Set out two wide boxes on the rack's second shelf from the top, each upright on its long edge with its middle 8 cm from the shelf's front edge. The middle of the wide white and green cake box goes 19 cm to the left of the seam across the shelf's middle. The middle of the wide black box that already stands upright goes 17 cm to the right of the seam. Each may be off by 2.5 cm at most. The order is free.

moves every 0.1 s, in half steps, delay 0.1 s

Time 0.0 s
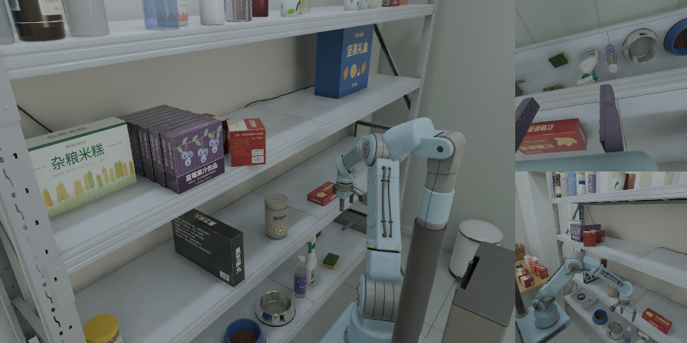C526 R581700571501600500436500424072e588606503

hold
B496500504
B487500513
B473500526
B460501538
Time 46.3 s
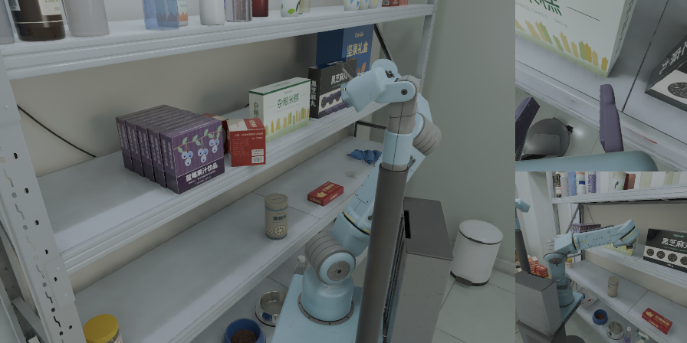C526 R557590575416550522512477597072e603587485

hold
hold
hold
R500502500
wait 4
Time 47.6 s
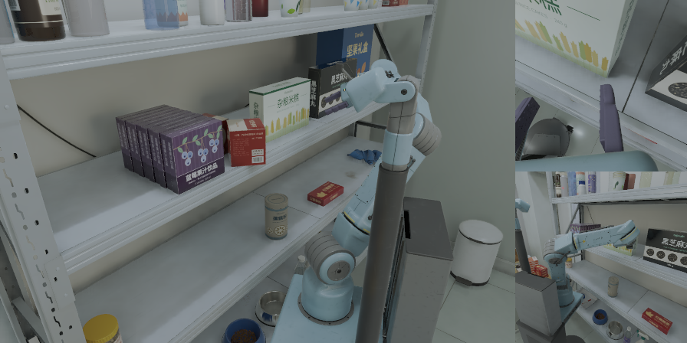C526 R557590575416550522512477597072e603587485

done
